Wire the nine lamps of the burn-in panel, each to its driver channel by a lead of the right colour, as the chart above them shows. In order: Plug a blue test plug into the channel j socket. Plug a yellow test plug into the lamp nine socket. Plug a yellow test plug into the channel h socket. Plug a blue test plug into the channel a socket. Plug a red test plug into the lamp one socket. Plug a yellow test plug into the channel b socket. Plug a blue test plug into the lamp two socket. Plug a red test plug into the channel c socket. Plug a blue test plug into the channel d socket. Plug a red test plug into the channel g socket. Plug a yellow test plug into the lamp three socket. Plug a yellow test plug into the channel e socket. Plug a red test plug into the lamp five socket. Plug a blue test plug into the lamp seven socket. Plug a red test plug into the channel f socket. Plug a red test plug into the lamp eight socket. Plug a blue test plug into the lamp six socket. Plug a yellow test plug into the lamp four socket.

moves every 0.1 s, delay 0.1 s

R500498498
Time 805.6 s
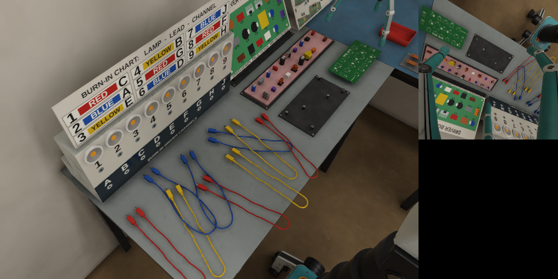C555 R613651457500600500433500426175t500404700i583548700m417548700e692596412

R495498495t500506500i495497500m505497500
R486498491t500512500i490494500m510494500
R479499487t500511500i490494500m510494500
R475499486t500511500i491495500m509495500
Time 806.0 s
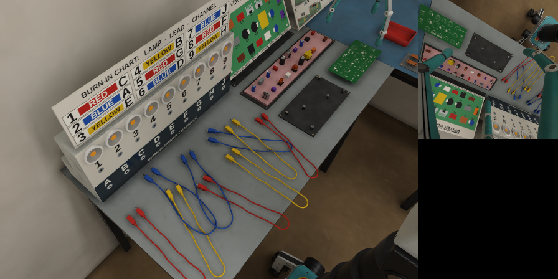C555 R611651455500600500433500426159t500414700i575543700m425543700e691597413

R480499488t500511500i490495500m510495500
R488499492t500511500i491495500m509495500
Rt500511500i491495500m509495500
Rt500511500i491494500m509494500
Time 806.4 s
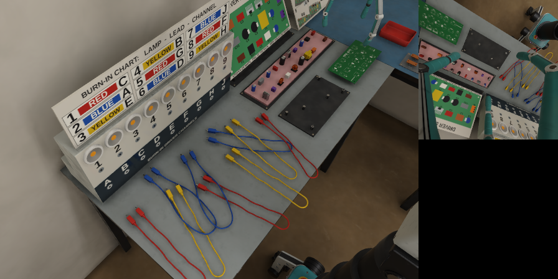C555 R604651452500600500433500426131t500428700i563536700m437536700e686598416

Rt500511500i491494500m509494500
Rt500511500i490494500m510494500
Rt500511500i490495500m510495500
R500498498t500511500i490495500m510495500
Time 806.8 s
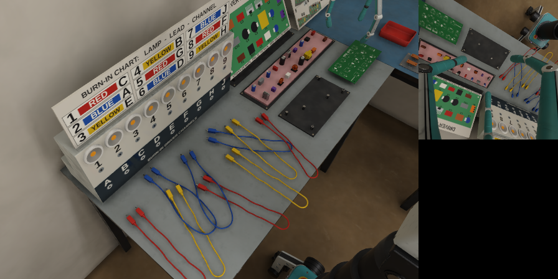C555 R604651452500600500433500426102t500444700i550529700m450529700e686598416

R500497497t500512500i490494500m510494500
Rt500512500i490494500m510494500
Rt500512500i490494500m510494500
Rt500512500i489494500m511494500
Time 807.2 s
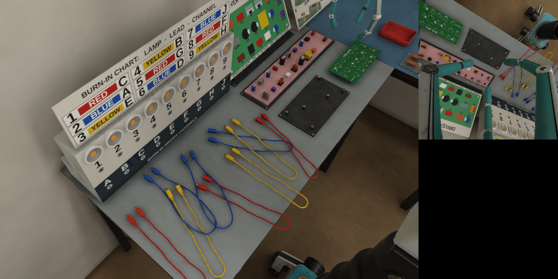C555 R604651452500600500433500426071t500460700i537521700m463521700e686598416

R500498498t500513500i489494500m511494500
Rt500513500i489494500m511494500
Rt500506500i489493500m511493500
Rt500506500i495497500m505497500
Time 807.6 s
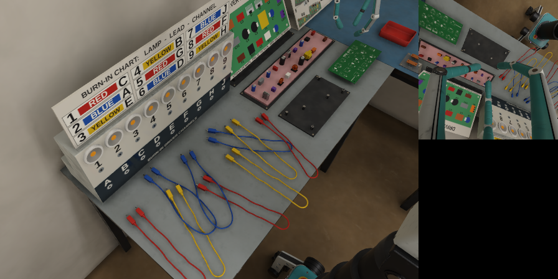C555 R604650452500600500433500426038t500477700i523513700m477513700e686598416

R500498498i495497500m505497500
Rt500508498i492496497m508496497e501505500
Rt500501500i498499500m502499500e500510500
R500498498t500498500e498516501
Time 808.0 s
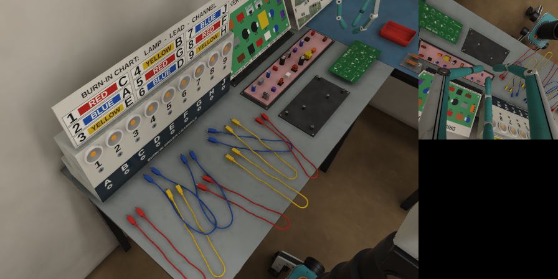C555 R604650452500600500433500426019t500484699i514508698m486508698e686598416

Re497518502
Rt500499500e496520502
Re496521503
Re496520503
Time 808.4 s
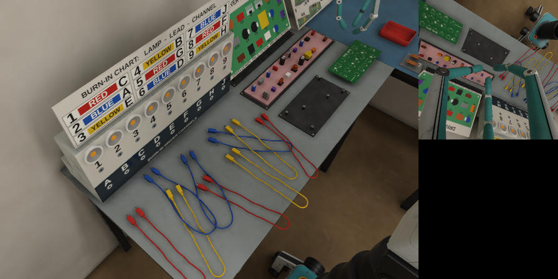C555 R605650452500600500433500426025t500481699i516510700m484510700e685604417

Re496518503
R500499498e497514502
R500500498e499510501
hold
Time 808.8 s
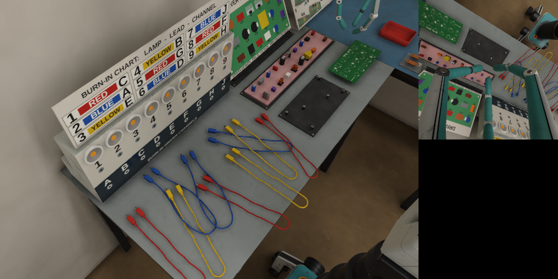C555 R605650452500600500433500426025t500481699i516510700m484510700e683611418

hold
hold
hold
B498505503
B494516509
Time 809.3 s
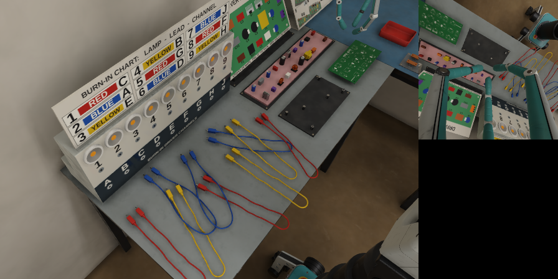C555 R604651452500600500433500426025t500481699i516510700m484510700e683612419

R498497496 B488530517
B483543524
B481550528
B481550529
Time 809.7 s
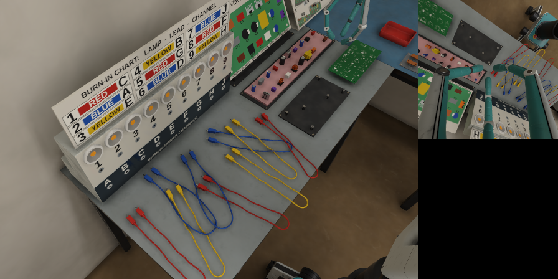C555 R591651438500600499437499422025t500481699i516510700m484510700e671612411

B483543525
B487531519
B493515511
hold
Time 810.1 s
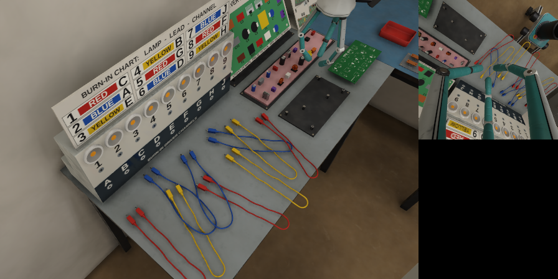C555 R572649416501600501443501418025t500481699i516510700m484510700e656612396

hold
hold
hold
hold
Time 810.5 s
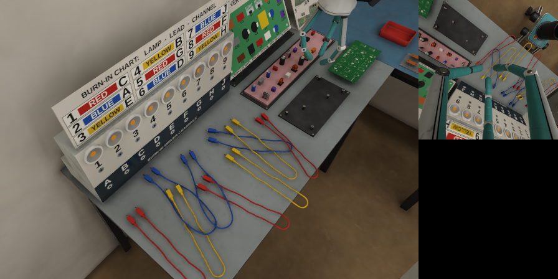C555 R575651421500600499443499418025t500481699i516510700m484510700e656612396

hold
hold
hold
hold
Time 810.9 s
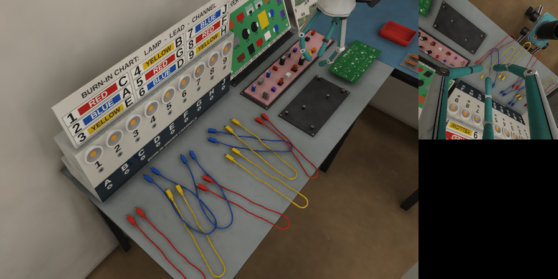C555 R573650418500600500443500418025t500481699i516510700m484510700e655612396

hold
B500500500
R498499499
R492501499502498500500
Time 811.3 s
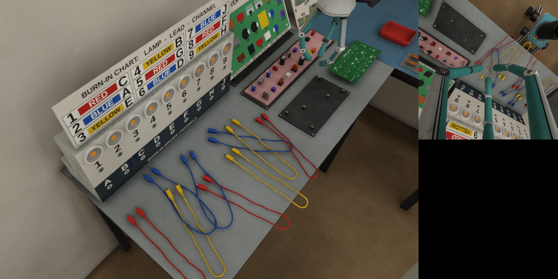C555 R573650419500600500443500418025t500481699i516510700m484510700e655612395

R483504501503497500500
R474509503505495501500e482509506
R465514504506493502500e476515508
R456519503506492502500e468521510
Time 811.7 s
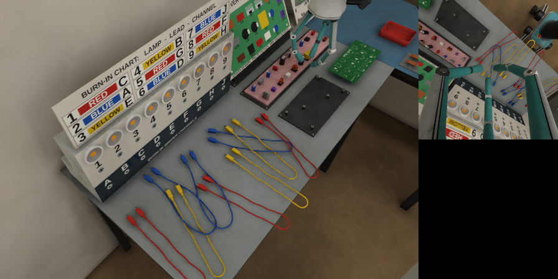C555 R567653420500600504446503416025t500481699i516510700m484510700e651613397

R449524500507491503500e464530509
R443529497507490504500e461536507
R440535493506490506500e460544503
R439540490505490507500e461551498
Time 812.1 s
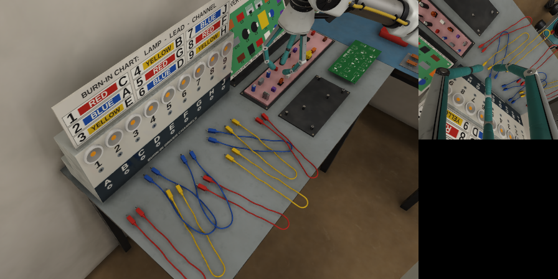C555 R548662421495599511456508411025t500481699i516510700m484510700e638623401

R441544486504491508500e463556493
R446547483503493509500e467562486
R452549481502495509500e472565480
R460549479501497509500e477565474
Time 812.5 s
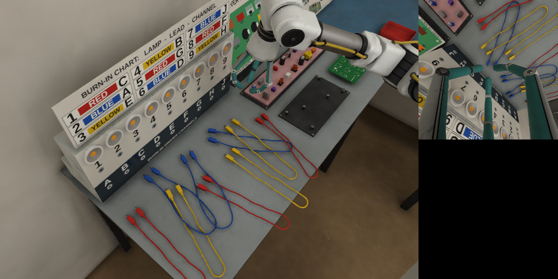C555 R527678417485598513465507407025t500481699i516510700m484510700e623641399

R468549479500499508500e482562470
R476546480499501507500e487558467
R483543483499502506500e492551467
R490538485499503505500e496543469
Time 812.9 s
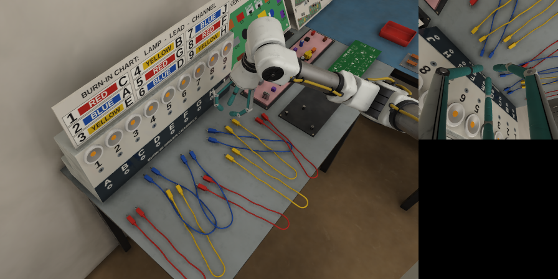C555 R515695410475596512465503406025t500481699i516510700m484510700e614663389

R494532488499503504500e498535473
R497523490e500526479
R499515493500502501500e500516486
hold
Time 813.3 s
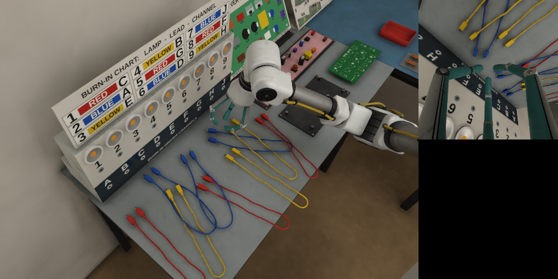C555 R513706407471595512462500407025t500481699i516510700m484510700e613678378

hold
hold
R496505502
R491512506
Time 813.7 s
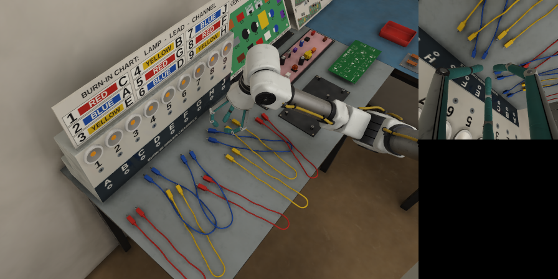C555 R513707406472595512462500408025t500481699i516510700m484510700e613679378

R486523510
R483531512500499500500
R484536511
R487535509
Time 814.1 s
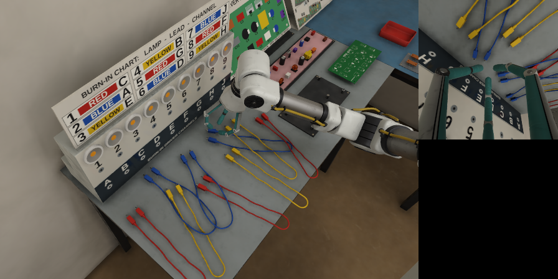C555 R508716410472595511462500407025t500481699i516510700m484510700e610679377

R492529506
R495522504
R498513501
R499505499
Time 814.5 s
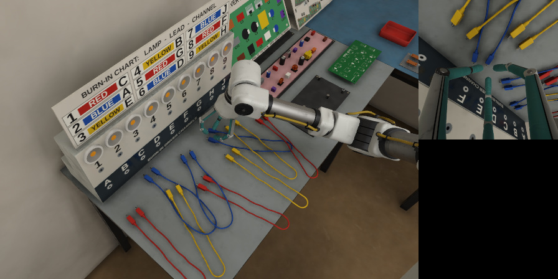C555 R505726413472595511463500407025t500481699i516510700m484510700e609681375

hold
hold
R501504498
R501511498500499500500
R502519498
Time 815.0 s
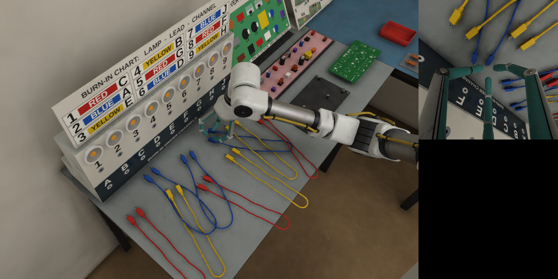C555 R504728413471595511462500407025t500481699i516510700m484510700e609681375

R502522498500498500500e504507493
R502520498
R501515498
R500509499
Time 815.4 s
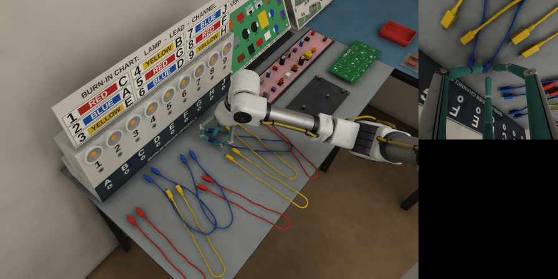C555 R505735412471595510464500407025t500481699i516510700m484510700e610683373

R500505499
R500504499
R500503499
Ri503501501
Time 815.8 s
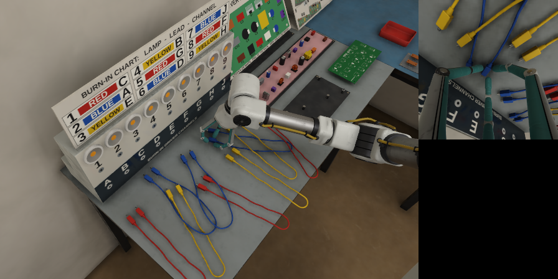C555 R505737412471595510464500407024t500481699i514509698m484510700e610684372

Rt500502500i501499502m503498500
Rt500505500i499498502m505497500
Rm505497500
Rt500501500i498498501m505497500
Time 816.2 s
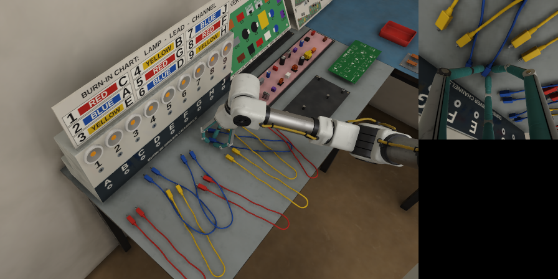C555 R505737412471595510464500407017t500484700i512508699m487508700e610684372

Rt500503499i499498500m504497498
Rt500507498i496496499m506495497
R500502499501500502500
R502503499503500508500t500507498i497496499
R504504498506500515500t500506498m502495499
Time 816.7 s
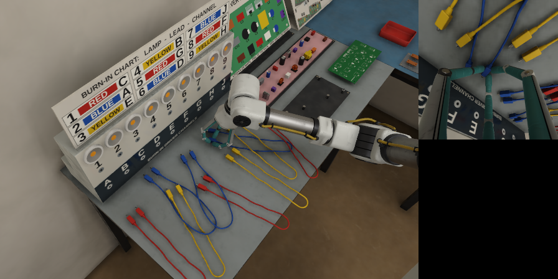C555 R505738412471595511465500407012t500485699i509507698m491507699e610684372

R506504497508501519500i500496500
R506504496508500521500
R506505497508500522500
R505505497508500521500i503496500m502495498
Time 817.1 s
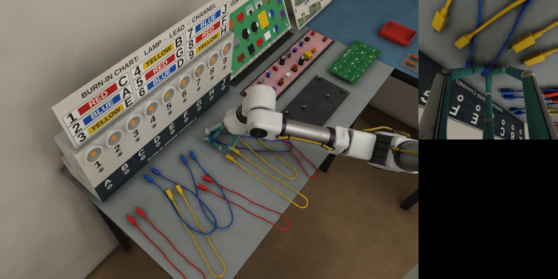C555 R505738412453586518464500407011t500485699i507506697m491506699e624688367

R504504497506500515500
Ri505495501
hold
hold
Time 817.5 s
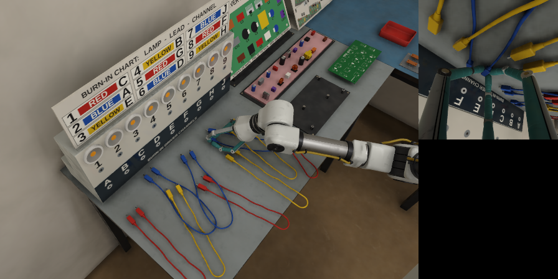C555 R506738412437574524464500407010t500484699i505506696m491506699e635691360

hold
R500502499t500515495i499490499m510489495
R500501499t500524491i488483493m521482489
R500496499t500530487i481478488m527478484
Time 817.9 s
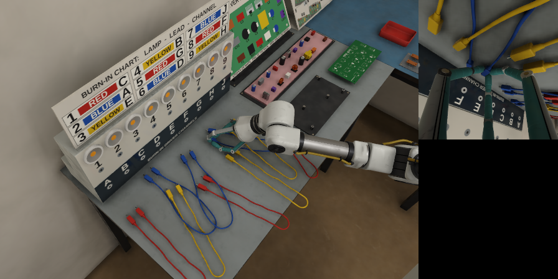C555 R506738412437574524464500407009t500485699i505506696m492505698e635691360

R500490499500501500500
R502478501500503500500t500525490i486480491m519481488e499499502
R505469506500506499500t500520493i493483495m512484492
R512468518499508499500
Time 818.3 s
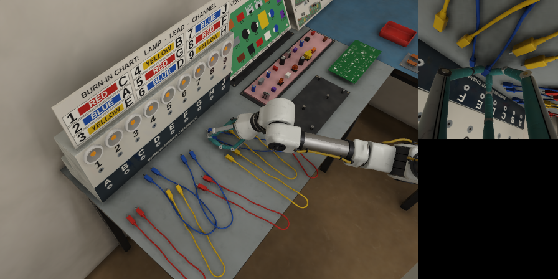C555 R506734413438574525462500407006t500485699i504505696m494505698e635691360

R521473532499510498500t500522492i494483495
R528482543499510498500t500524491m511484493
R531488548499510498500e510487514
R532493550499509498500e509488512
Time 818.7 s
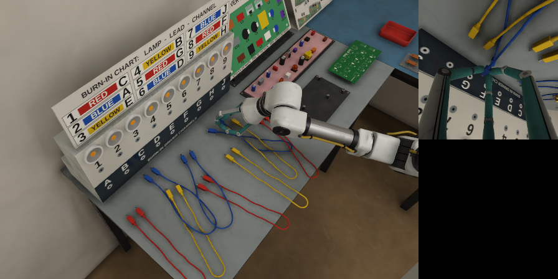C555 R513726425443576531452499412007t500485699i505505697m494505698e636688364

R532495550499509498500t500522492m510483493
R529497552500510498500
R523498551500510498500t500523491i495483495
R510501546499510498500
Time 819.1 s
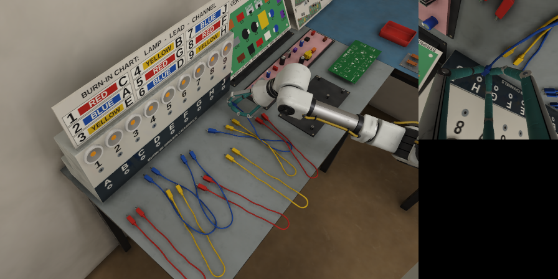C555 R524725444448577536442499418007t500485699i505505697m494505698e639684369

R497503538499509498500i495482495m509483493
R489505525
R488503515500503499500
R493501507i495483495m508482493
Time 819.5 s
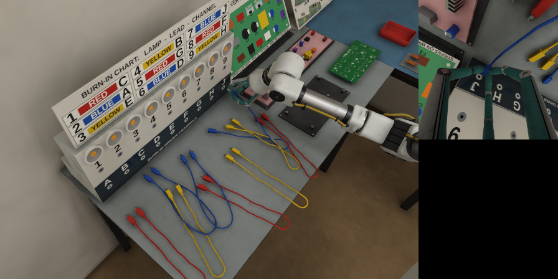C555 R524727457453579539435499424007t500484699i505504697m494504698e632682373

R497499502501501500500
hold
hold
hold
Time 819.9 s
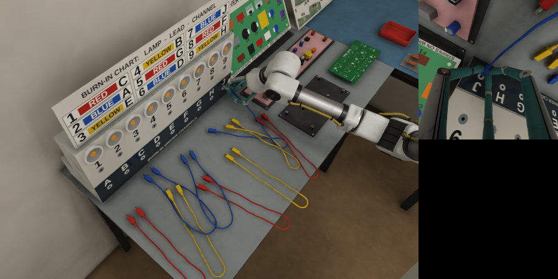C555 R523727459454579540434500424007t500484699i505504697m494504698e629682374

R495499501496502496500t500531487i492481493m511480492
R490498504493503492500i491481493
R488497505494503493500t500529488m512480491
R491497505t500526490i492480493
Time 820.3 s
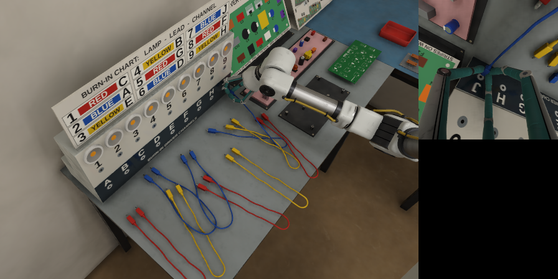C555 R521728459459583537433500426007t500485698i505505697m494504698e624681376

R495498502500501500500
R496498502503500503500t500528489i492480493m511479492
R495499501505500505500
R494498502506500507500t500527490
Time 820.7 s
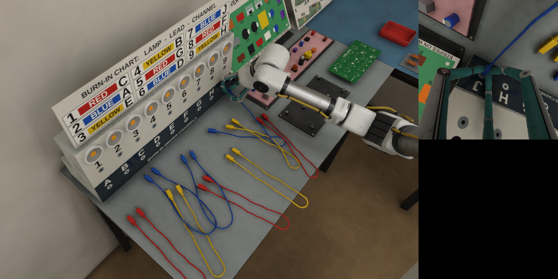C555 R519728461459583538432500427007t500484699i505504697m495504698e620679377

R494498502506500508500t500529488i488478490m514477489
R493497502506500508500t500533486i484476488m517476487
R492496503505500506500t500536484i480475486m519474485
R491496504504499504500m518474486
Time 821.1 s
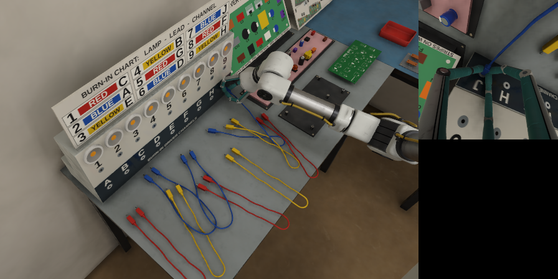C555 R518728462453577543431499427006t500483699i506503697m497503697e623683373

Rm517474486
R492496503502499502500t500535486i468482481m531481480
hold
hold
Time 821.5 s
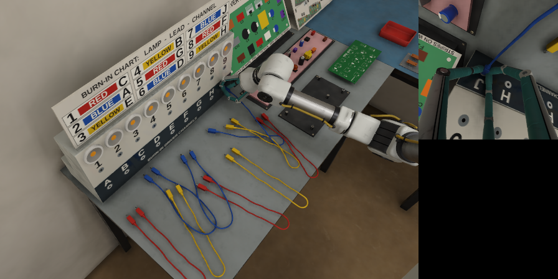C555 R517727463452575545432500427005t500484698i505503696m498504697e623683373

hold
R497498498e499502498
R500499497t500525491i476485487m523484486
R501499497t500509497i492495496m508494496
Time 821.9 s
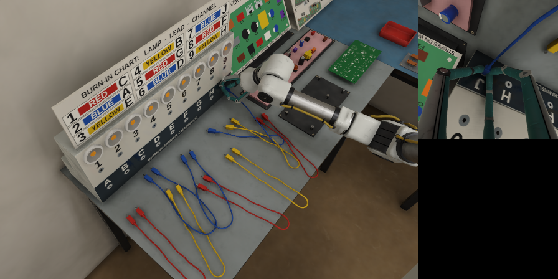C555 R518727463452575545432500427005t500484698i505504696m497504697e623684372

R501498496t500499500i501500500m501500500
R504495493t500499500m500501500
R509490489499499500500t500499500i502501500m499501500
R516484483496498496500t500499499i502501500
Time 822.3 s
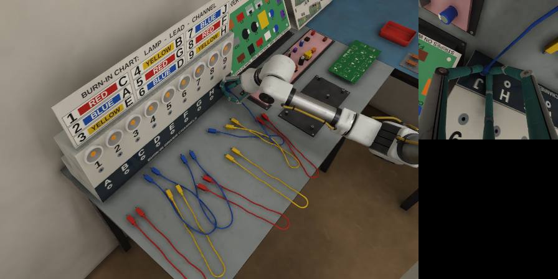C555 R518727461451575545432499427010t500481699i507505697m496505698e624684372

R520479477493497491500m499501499
R518479469491497488500i502501500m499501500
R513481461490496487500t500500501i505503501m491503501
R505488454489496486500i506503502m491503501
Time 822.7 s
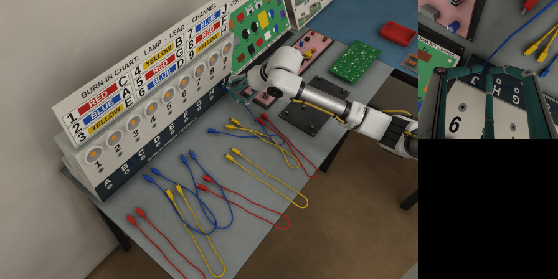C555 R525721453457582537434500425014t500480698i509506697m494507698e630680375

R498495453489496486500t500501501i506502502m492502501
R493505460489496486500e475498506
R492513469489496487500i502501501
R495516481492497491500
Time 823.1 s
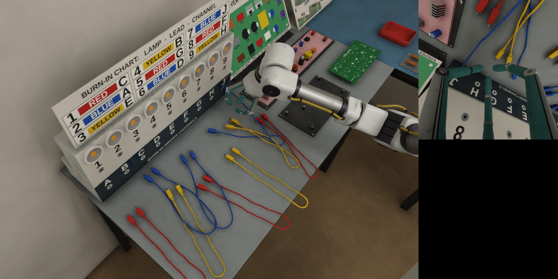C555 R525722437470592524438501422024t500481699i516509699m485509699e626678378

R498515490
R500510495
hold
hold
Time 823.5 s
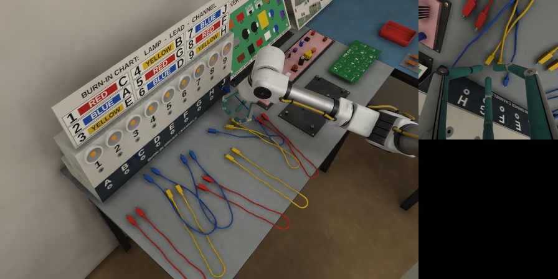C555 R524727433475595519439500420024t500481699i516509699m485509699e621679378

hold
hold
R502504499
R502510498
R503518498
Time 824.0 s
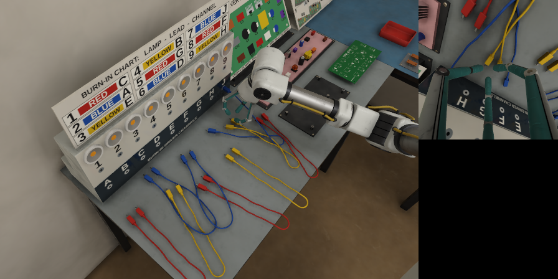C555 R525728433475595519439500420024t500481699i516509699m485509699e621679378

R503522498
R502520498
R501515498
R500510498
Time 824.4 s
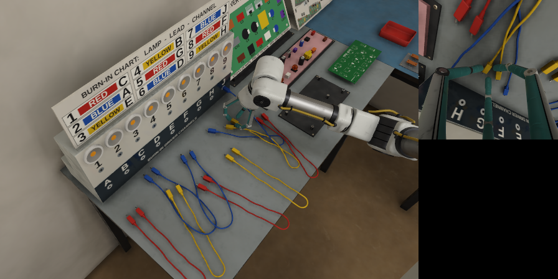C555 R525736433475595519440500420024t500481699i516509699m485509699e623681376

R500506498
R500504499
Ri503502501
Ri503502502
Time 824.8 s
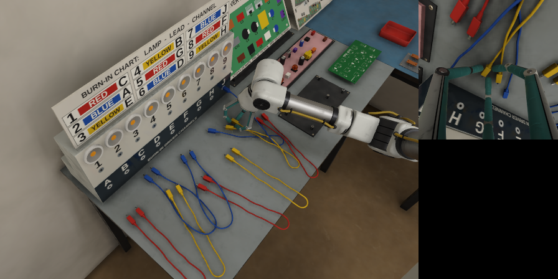C555 R525737433475595519440500420022t500481699i514508698m485509699e623681375

Rt500502501i501501502m501499501
Rt500504501i499499502m503498501
Rt500505500m504498500
Rt500506500i498499502m505497500
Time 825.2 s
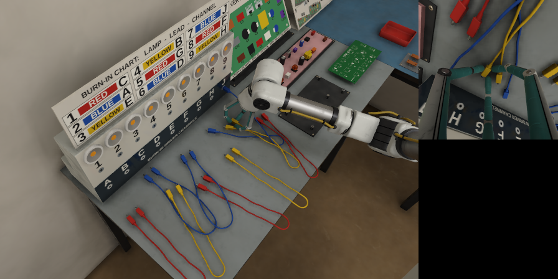C555 R526737433475595519440500420018t500484700i512508698m486508700e623681375

Rt500501499i503501501m501499499
Rt500506498i497497499m506496498
R500502499501500501500t500509497i494496498m509494497
R501503498505500506500
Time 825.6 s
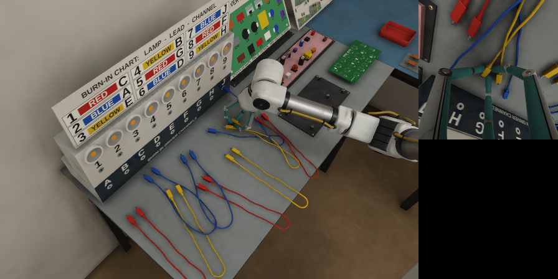C555 R525738433475595519440500420015t500485700i511507698m489507699e623681375

R503504496509500512500
R505504495513500517500
R505504495514500519500e543516469
R504505495514500519500e540518465
